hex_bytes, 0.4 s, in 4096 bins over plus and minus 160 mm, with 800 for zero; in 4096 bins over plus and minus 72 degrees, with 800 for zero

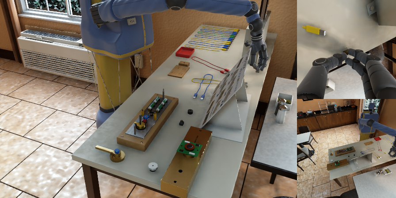R 652 781 1621, 23 97 -5, 82 -16 55, 0, tips 0 -10 176, 15 12 179, -15 6 177. Base. Camera 816, -1 52 85, 100 1 0

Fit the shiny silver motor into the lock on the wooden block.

7FD8057E9800800800FFF800800800800800800800800800800800800
